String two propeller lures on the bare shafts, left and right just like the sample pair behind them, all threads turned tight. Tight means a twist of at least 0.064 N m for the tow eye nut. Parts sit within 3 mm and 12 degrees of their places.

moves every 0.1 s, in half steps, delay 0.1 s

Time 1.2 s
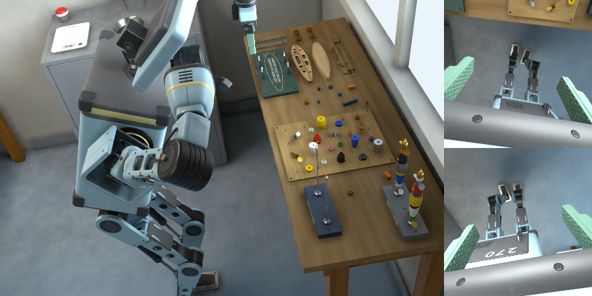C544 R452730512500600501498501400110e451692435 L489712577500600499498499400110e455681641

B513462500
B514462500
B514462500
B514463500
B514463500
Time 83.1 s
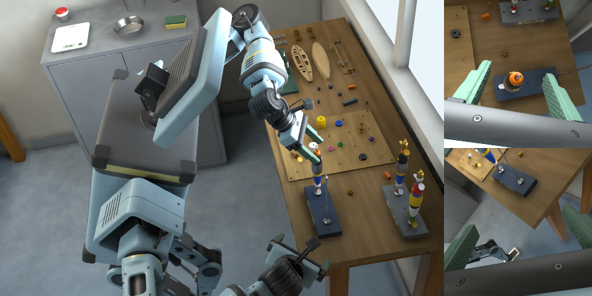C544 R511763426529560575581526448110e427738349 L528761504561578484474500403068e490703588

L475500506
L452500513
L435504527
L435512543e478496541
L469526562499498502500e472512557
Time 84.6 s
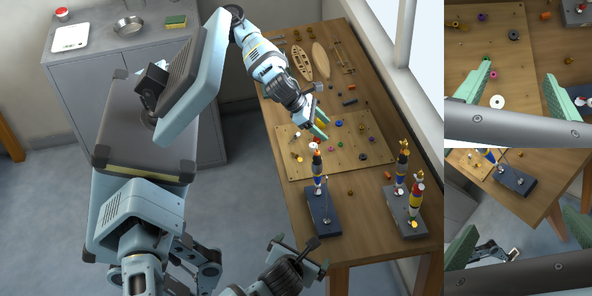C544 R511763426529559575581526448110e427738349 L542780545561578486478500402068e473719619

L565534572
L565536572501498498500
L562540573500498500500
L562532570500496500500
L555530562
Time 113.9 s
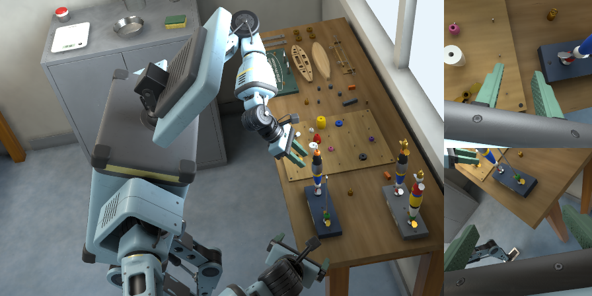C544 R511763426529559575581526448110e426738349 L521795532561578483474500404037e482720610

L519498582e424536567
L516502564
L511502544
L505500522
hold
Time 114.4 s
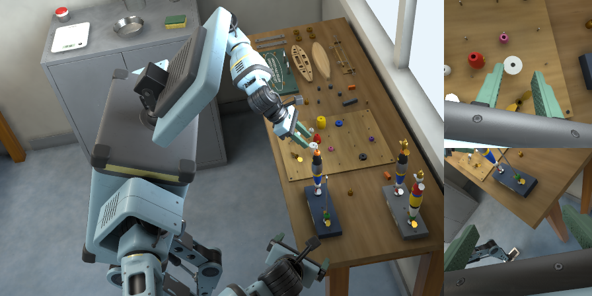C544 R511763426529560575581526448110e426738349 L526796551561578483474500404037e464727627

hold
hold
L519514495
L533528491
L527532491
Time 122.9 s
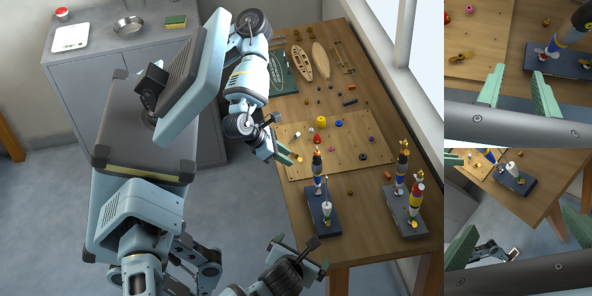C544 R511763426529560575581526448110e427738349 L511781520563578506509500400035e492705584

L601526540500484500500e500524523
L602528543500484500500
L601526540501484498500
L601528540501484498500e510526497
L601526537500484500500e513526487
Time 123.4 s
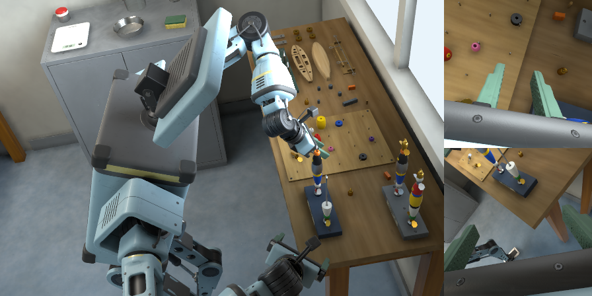C544 R511763426529560575581526448110e427738349 L538788530561578515524500403035e492712590

L597524536500484500500e514528486
L588524531500486500500e515528481
L567520525500490500500e512526484
L549508516500494497500e508514486
L521510506
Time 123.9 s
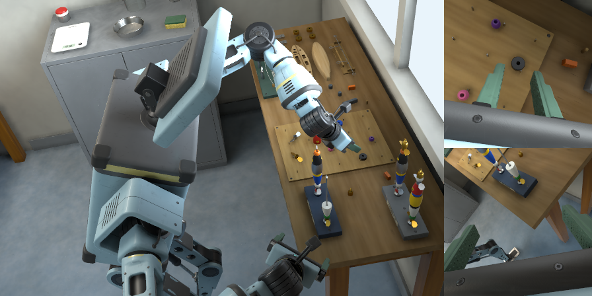C544 R511763426529559575581526448110e426738349 L563794539558578524537500407035e495719586

L507500501
hold
hold
L509516502
L516534505
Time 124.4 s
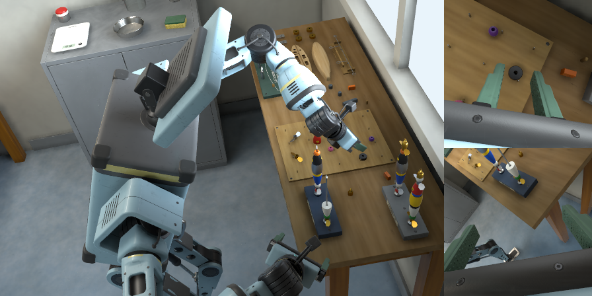C544 R511763426529560575581526448110e427738349 L565795540558578524538500407035e496720585

L518544507
L516542505
L512540502
L507534501e506520489
L503528502e505512491
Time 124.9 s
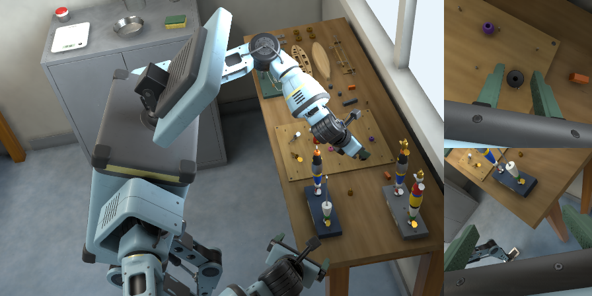C544 R511763426529560575581526448110e427738349 L570806541558578524538500408035e498727583

L500522500
L498512499
hold
hold
L500500500500500500496
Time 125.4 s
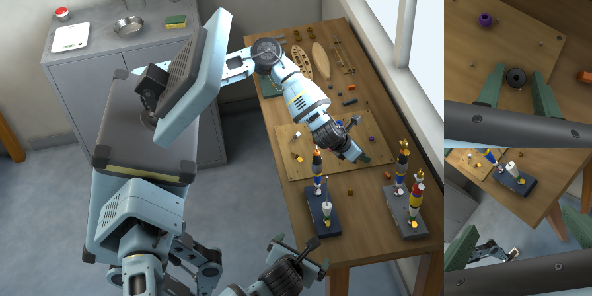C544 R511763426529560575581526448110e427738349 L570810541558578524538500408035e499729582

hold
L502500501500500500496
hold
L500500500500500500496
hold
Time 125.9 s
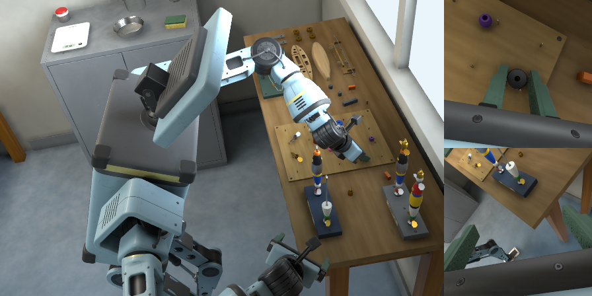C544 R511763426529560575581526448110e427738349 L570810541558578524538500408025e499729582

L500500500500500500496
hold
L500486500
L498464499
L495446496
L491438493e492460507
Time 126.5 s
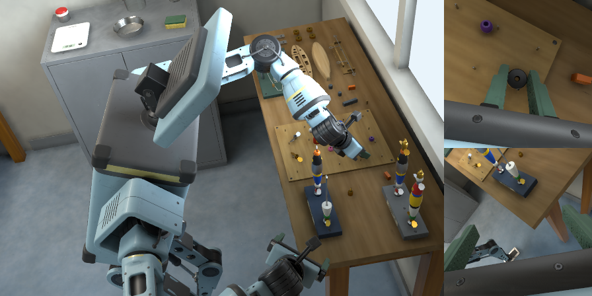C544 R511763426529560575581526448110e427738349 L570805541558578524538500407025e498727583

L484432485500504500500e491454505
L474426469500512500500e486450512
L461424456500518500500e484448510
L453426450502520501500
L448426446500520503500
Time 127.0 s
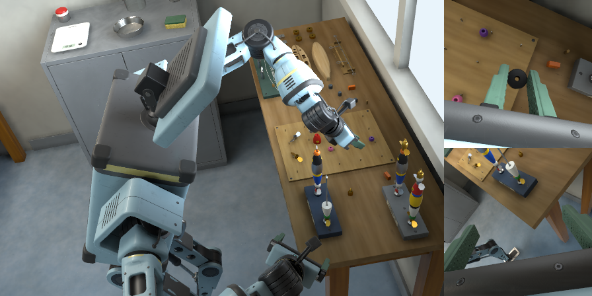C544 R511763426529559575581526448110e427738349 L562786533561577518529500404025e495715585

L447428445499520502500
L448428446500520500500e483454499
L448428446500520500500e482452493
L449428442499520502500e483454489
L449434439499520502500e484460488
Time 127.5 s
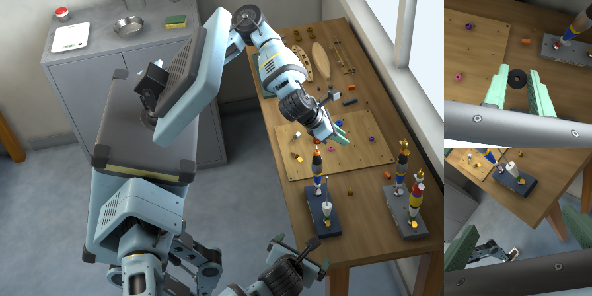C544 R511763426529560575581526448110e427738349 L548766519563578506510500400025e490702586

L452438431500522500500e489464478
L456450421500524500500e496470463
L464460410500522500500
L472476401500522500500
L477488400500522500500e512494433
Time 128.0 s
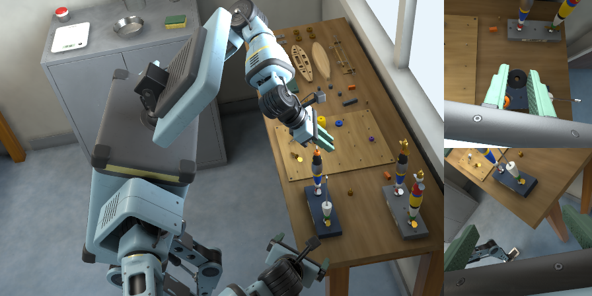C544 R510763426529560575581526448110e427738349 L535752499563578494489500401025e488693578

L484494405500520500500e510494433
L488498419500516500500
L491500441498512499500
L496502466
L498500486499504502500
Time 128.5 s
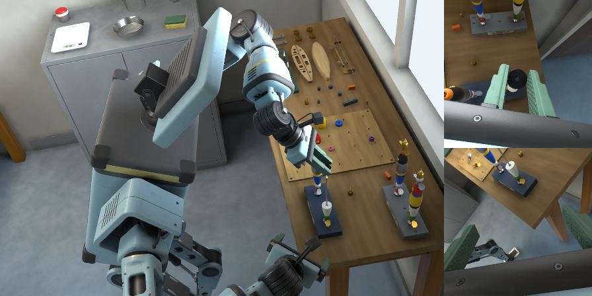C544 R511763426529560575581526448110e427738349 L531751478561578484475500403025e491693562

hold
L500500503500500500500
hold
hold
hold
L500512500
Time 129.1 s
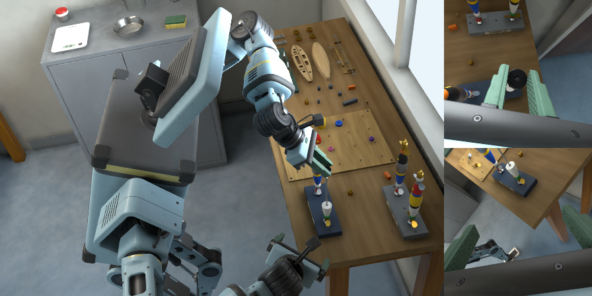C544 R511763426529560575581526448110e427738349 L531752477561578484474500403025e491694561

L500526500
L500540500
L500552500e509516492
L500574500
L500588500
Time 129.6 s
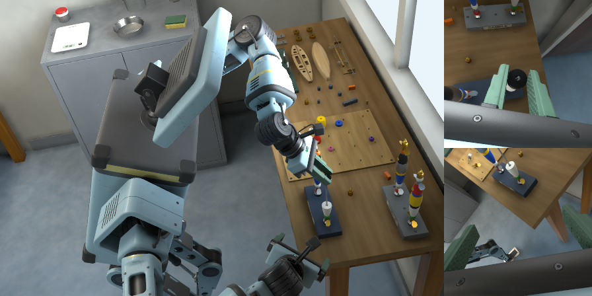C544 R511763426529560575581526448110e427738349 L531761477561578484474500403025e493697560

L500598500
L498592499e519546482
L498572499
L500550500
L499528502
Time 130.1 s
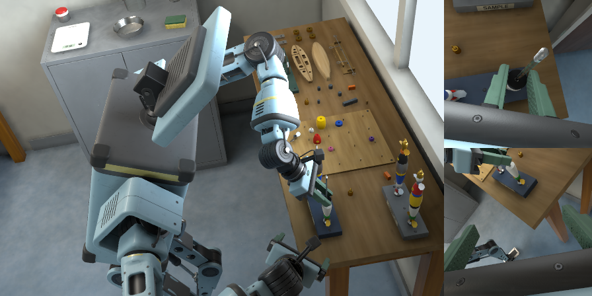C544 R511763426529560575581526448110e426737349 L531784477561578484474500403025e498708556

L500508500
hold
hold
L500498500500500500517
hold
hold
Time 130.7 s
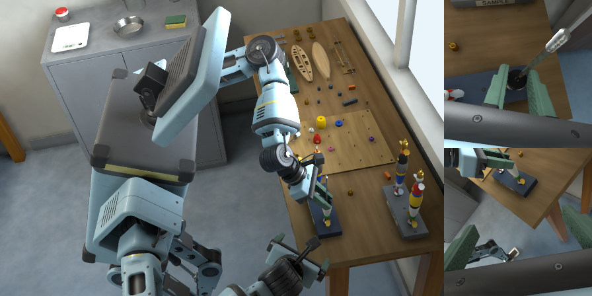C544 R511763426529560575581526448110e426738349 L531786477560578484474500403025e499711556

hold
L496500502
L475500506
L453500514e498488506
L440502534e494484521
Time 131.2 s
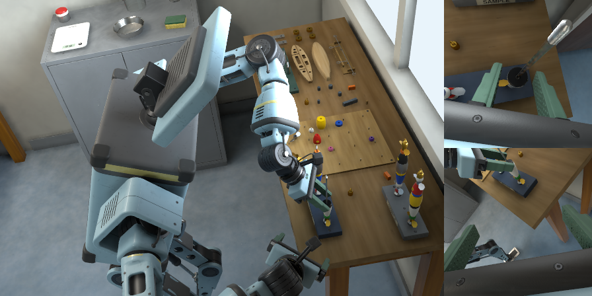C544 R511763426529560575581526448110e426738349 L529786477560578484474500403042e498710556

L436504554e494488539
L450504575e491486559
L466510593e487492577
L483510602e484502594
L495510603e476500601
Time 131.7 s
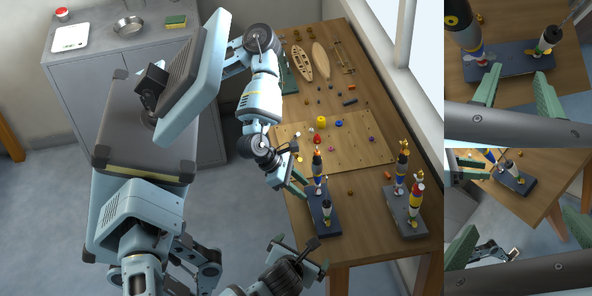C544 R511763426529559575581526448110e427738349 L516787494561578484474500403042e497707569

L506510602e467502602
L515512599e460506604
L524508601e451514607
L525510600e443538616
Re500502500 L525514600e434564618
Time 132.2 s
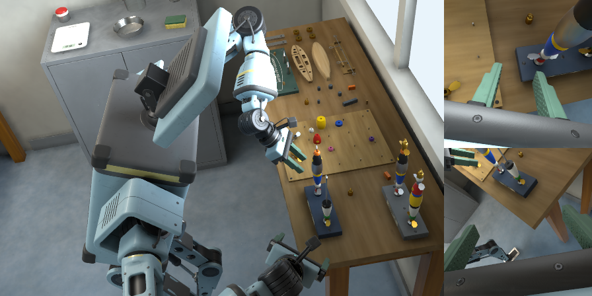C544 R511763426529559575581526448110e426738349 L519789521561577484474500403042e487709597

L525510600e423570610
L527508601500500500500e415556594
L525510600e412544581
L525512600e416536564
L525510600e419532553
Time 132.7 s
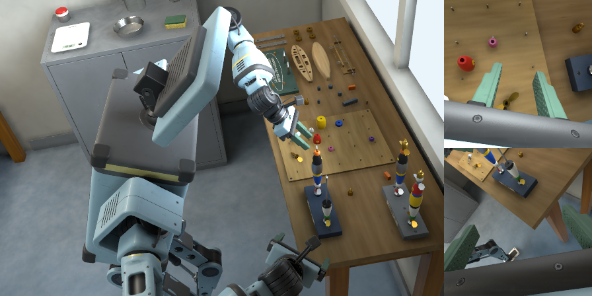C544 R511763426529559575581526448110e427738349 L526792548561578483474500403042e467724625

L525506600e425526540
L525512600502500501500e434526532
L525508594e442516525
L521512583e455512518
L517504565
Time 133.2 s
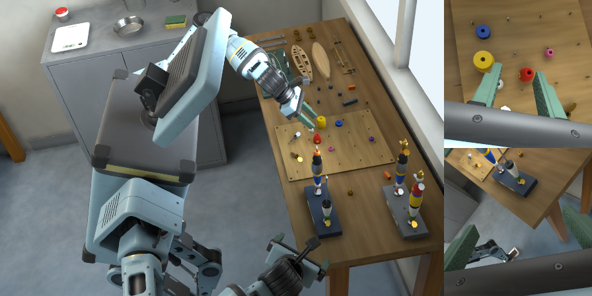C544 R511763426529560575581526448110e427738349 L534795574561578484474500403042e448731636

L511502544
L507502523
hold
hold
hold
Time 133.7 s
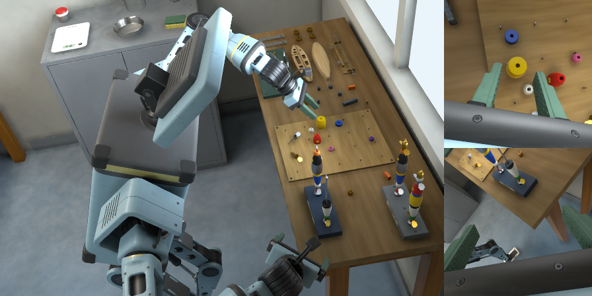C544 R511763426529560575581526448110e427738349 L537795584561578484474500403042e444732637

L512516494
L525532492
L526542493
L519542495
L510534497
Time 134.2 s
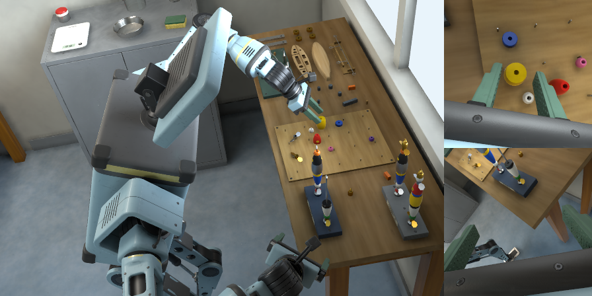C544 R511763426529560575581526448110e427738349 L541801583561578484474500403042e449732635

L501524498
L498514499
hold
L500500500
hold
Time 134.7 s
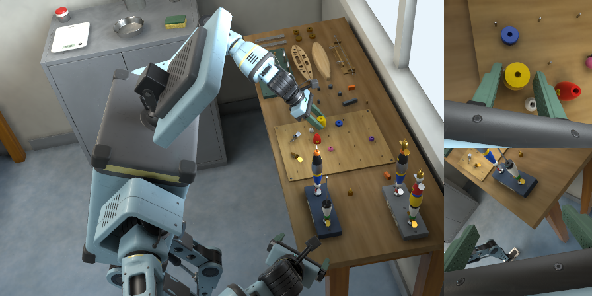C544 R511763426529560575581526448110e427738349 L542807583561578484474500403042e452734634

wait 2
L500500500500500500496
hold
L500500500500500500496
L500500500500500500496
L500500500500500500496
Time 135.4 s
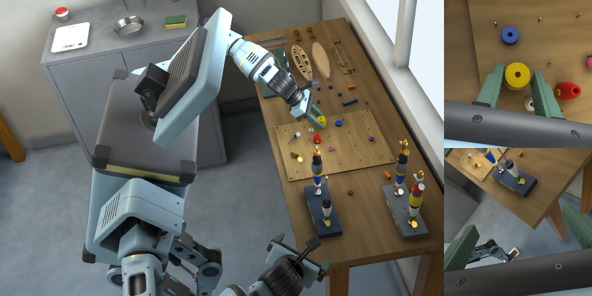C544 R511763426529560575581526448110e427738349 L542807583561578484474500403034e452734634

L500500500500500500496
L500500500500500500496
hold
L500488500500500500496
L501466498
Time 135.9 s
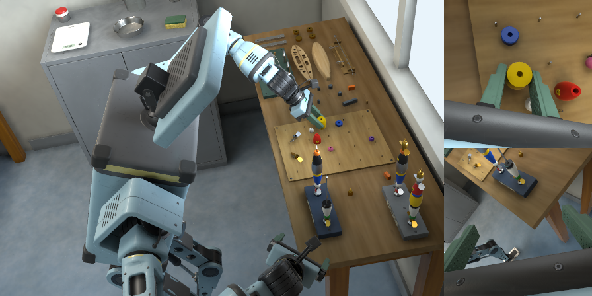C544 R511763426529560575581526448110e427738349 L542807583561578484474500403030e452734634

L500446484
L498436460
L496436438
L496434425
L495434419e539466480
